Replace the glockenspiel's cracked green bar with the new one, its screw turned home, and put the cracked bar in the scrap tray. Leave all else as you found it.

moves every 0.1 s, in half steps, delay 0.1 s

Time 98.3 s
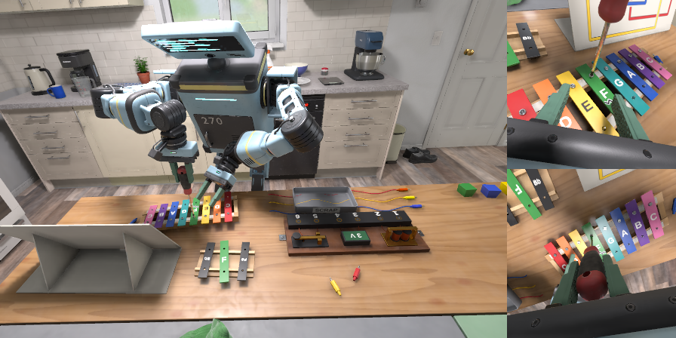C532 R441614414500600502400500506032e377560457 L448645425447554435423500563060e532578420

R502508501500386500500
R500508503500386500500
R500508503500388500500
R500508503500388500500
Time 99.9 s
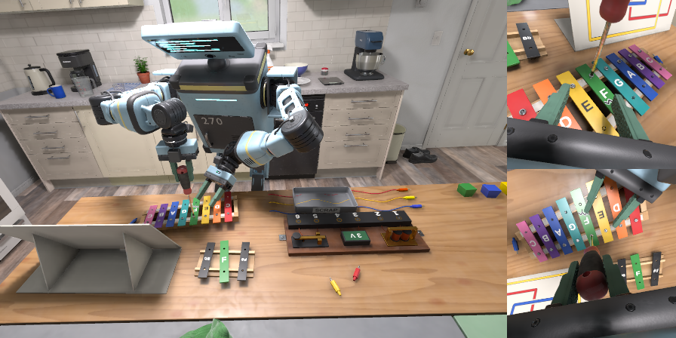C532 R440614415501600498599499510032e374566457 L448645425447554435423500563060e532578420

R500498500500478500500
R500488500500504500500
R500486500500510500500
hold
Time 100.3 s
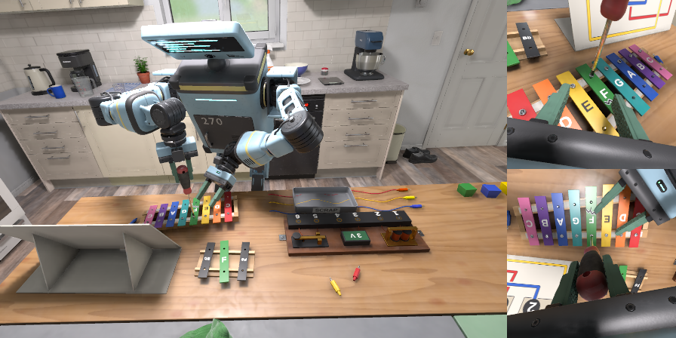C532 R440612415501600498595499530032e374565457 L448645425447555435423500563060e532578420

hold
hold
R500500500500518500500
R502500501500540500500e503492500
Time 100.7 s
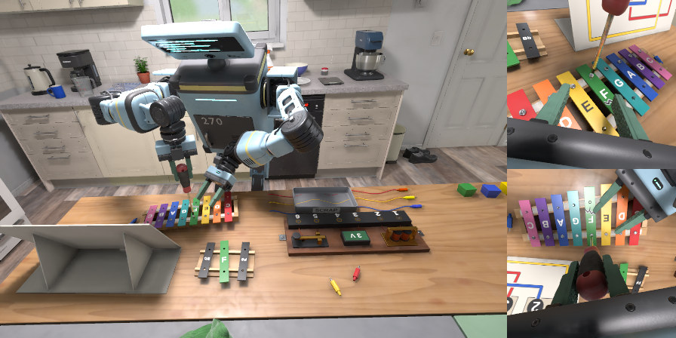C532 R440612415501600498597499524032e374565457 L448645425447554435423500563060e532578420

R502500501500568500500
R503500500500594500500
R503502500500606500500
R503502500500608500500
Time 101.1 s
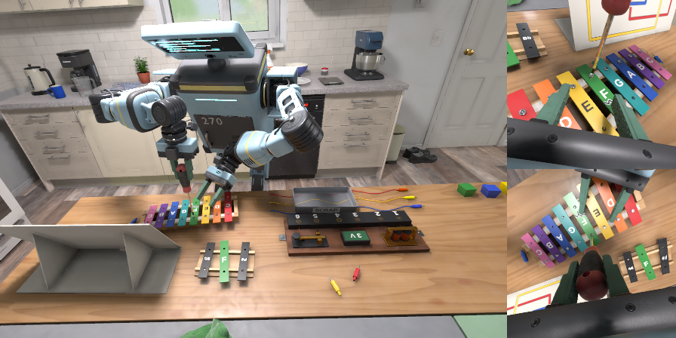C532 R440612415499600498592500462032e375564457 L448645425447554435423500563060e532578420

R503500500500610500500
R501500498500610500500e504488501
R501500498500610500500
R503500500500610500500
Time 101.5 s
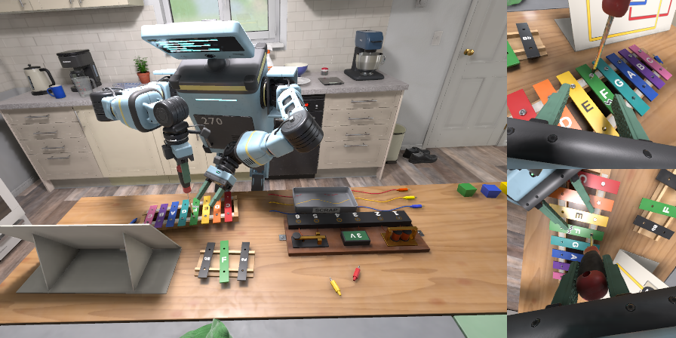C532 R441612415498600499544500410032e376562457 L448645425447554435423500563060e532578420

R501502498500610500500
R500500497500610500500
R500500497500608500500
R501500498500608500500
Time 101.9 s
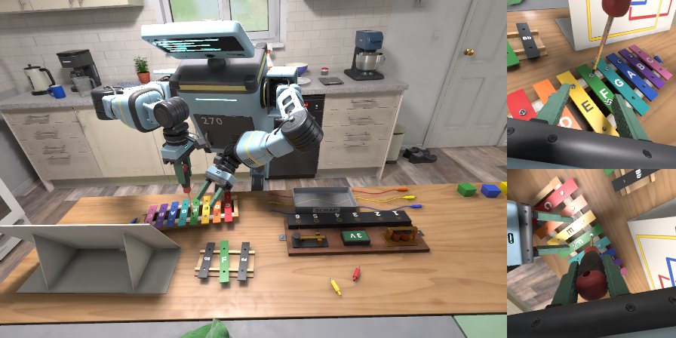C532 R441612414497600501465500406032e377561456 L448645425447555435423500563060e532578420

R501500498498610499500
R498500499500610500500e498486503
R497500498500610500500
R497500498500610500500
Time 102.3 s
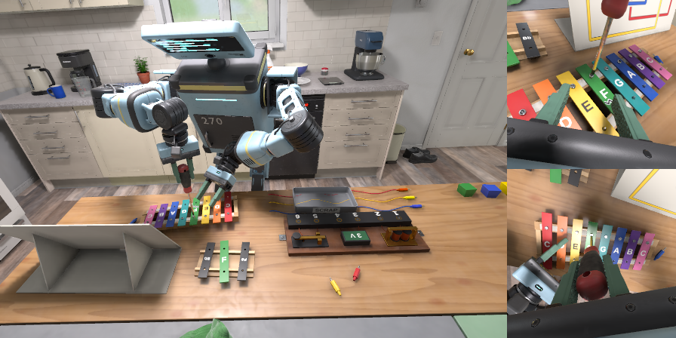C532 R441612414499600502404500471032e377559457 L448645425447554435423500563060e532578420

R497502500500610500500
R497500500500610500500
R499498502500610500500
R499498502500610500500
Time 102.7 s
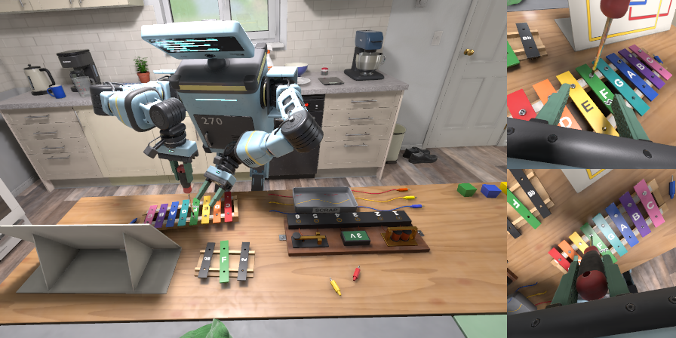C532 R440612414501600502414499551032e376557457 L448645425447554435423500563060e532578420

R497500500500610500500
R497502500500604500500
R499500502500580500500
R500500500500552500500
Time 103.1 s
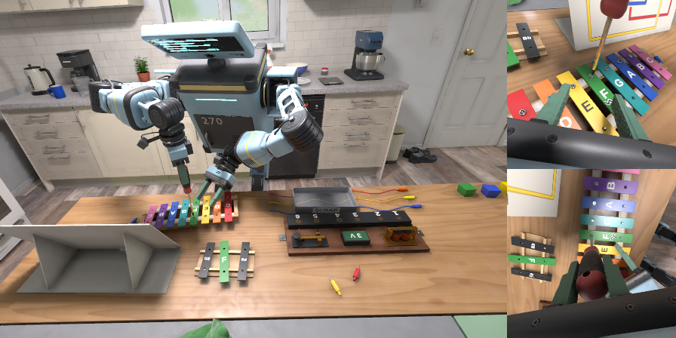C532 R440612414502600501470500595032e375556458 L448645425447554435423500563060e532578420

R500506500500528500500
R500514500500506500500
R500512500500480500500
R500508500502458501500
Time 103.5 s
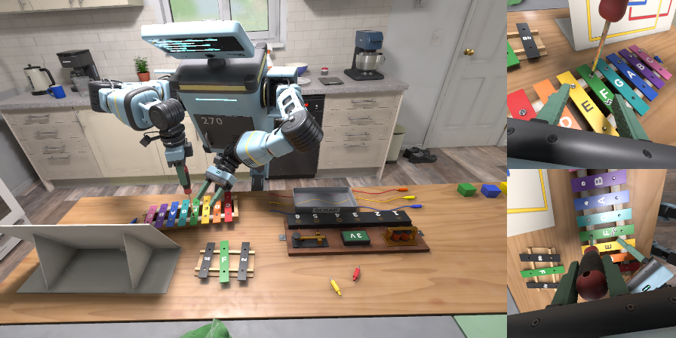C532 R440613414502600501479500598032e375556458 L448645425447554435423500563060e532578420

R501506498502428501500e504506498
R501506498502402501500
R500506500500390500500
R502506501500386500500
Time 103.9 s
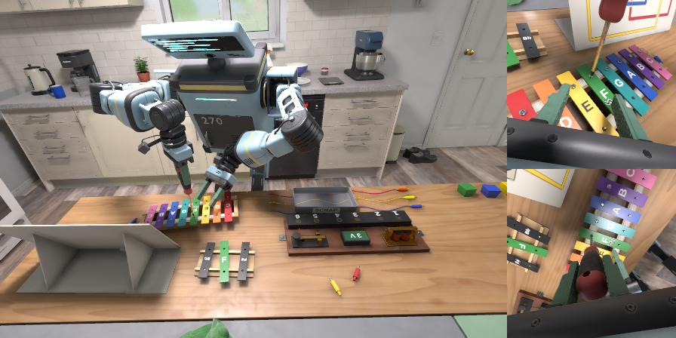C532 R440614414501600502429499571032e376557458 L448645425447554435423500563060e532578420

R502506501502386501500
R503506500502388501500
R502506501502388501500
R502506501502386501500e504506498
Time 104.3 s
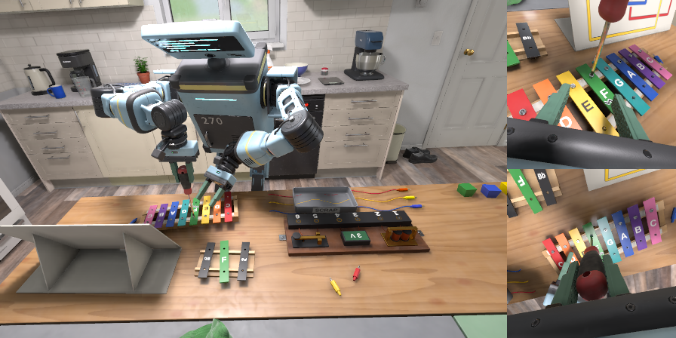C532 R441613414499600502401499485032e377560457 L448645425447554435423500563060e532578420

R500506503502386501500
R500506503502388501500
R500506503500388500500
R500506503500386500500
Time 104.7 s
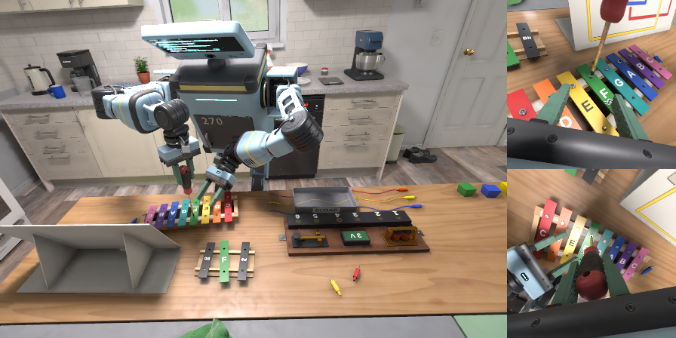C532 R441613414498600501444499417032e377561456 L448645425447554435423500563060e532578420

R499506502502386501500
R498506503502386501500
R498506503502388501500e493504503
R498506503502388501500
